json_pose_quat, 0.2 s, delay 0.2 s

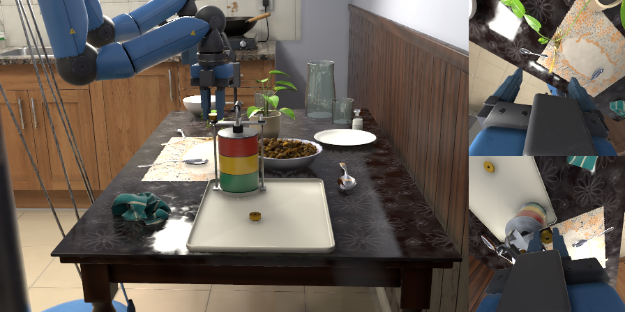R 435 -188 205, 0 0 -100, -81 59 0, 24. L 515 343 261, 0 0 -100, 0 -100 0, 94. Base. Camera 45 -1526 525, 30 91 -29, 95 -32 -3
{"right": {"position": [0.435, -0.188, 0.205], "rotation": [0.000, -0.454, 0.891, 0.001], "gripper": 0.024}, "left": {"position": [0.515, 0.343, 0.261], "rotation": [0.000, -1.000, 0.000, 0.000], "gripper": 0.094}, "base": [0.000, 0.000, 0.000]}

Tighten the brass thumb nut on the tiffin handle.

{"right": {"rotation": [0.000, -0.147, 0.989, 0.001], "gripper": 0.016}}
